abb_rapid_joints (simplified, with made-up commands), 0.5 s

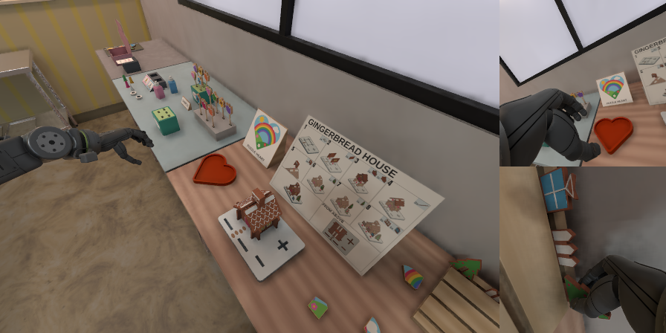R joints 47 82 -121 58 28 -24 83, 181 -790 41, -49 -41 -77, 73 -67 -12, 6, tips 13 26 105, 17 46 106, 3 43 105, -11 43 103, -24 46 92. L joints 81 82 -92 102 114 -24 -12, 541 340 301, 22 -38 -90, -91 25 -32, 45, tips 12 -10 104, 18 -68 106, 4 -68 105, -10 -69 102, -23 -70 92. Torso joints 892. Base. Camera 132 6 703, 69 6 -72, 9 -100 0
T_ROB_R: MoveAbsJ [47.3,82.1,-121.2,58.1,28.4,-24.5,82.7], v10, fine, tool0;
T_ROB_R: g_MoveTo 6.0;
T_ROB_R: Set_thumb [13.0,26.2,104.8];
T_ROB_R: Set_index [17.3,46.4,105.6];
T_ROB_R: Set_middle [3.3,43.4,105.3];
T_ROB_R: Set_ring [-10.8,43.4,102.6];
T_ROB_R: Set_little [-23.7,46.0,91.8];
T_ROB_L: MoveAbsJ [80.7,82.5,-91.7,101.6,113.8,-24.2,-12.2], v10, fine, tool0;
T_ROB_L: g_MoveTo 45.0;
T_ROB_L: Set_thumb [12.4,-10.3,104.5];
T_ROB_L: Set_index [17.9,-67.9,105.7];
T_ROB_L: Set_middle [3.5,-67.8,105.5];
T_ROB_L: Set_ring [-10.5,-68.5,102.0];
T_ROB_L: Set_little [-22.8,-70.3,91.6];
Set_torso [891.7];
Set_base [0.0,0.0,0.0];

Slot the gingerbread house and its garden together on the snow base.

T_ROB_R: MoveAbsJ [47.7,82.7,-121.1,58.8,28.3,-24.8,82.1], v10, fine, tool0;
T_ROB_R: g_MoveTo 0.0;
T_ROB_R: Set_thumb [14.0,43.9,99.8];
T_ROB_R: Set_index [16.9,35.6,101.9];
T_ROB_R: Set_middle [3.3,42.8,103.3];
T_ROB_R: Set_ring [-9.9,38.1,100.9];
T_ROB_R: Set_little [-22.6,41.4,91.8];
T_ROB_L: Set_thumb [12.5,-10.4,104.5];
T_ROB_L: Set_index [17.9,-67.3,105.4];
T_ROB_L: Set_middle [3.6,-67.5,105.4];
T_ROB_L: Set_ring [-10.6,-68.1,102.0];
T_ROB_L: Set_little [-22.6,-70.0,91.4];
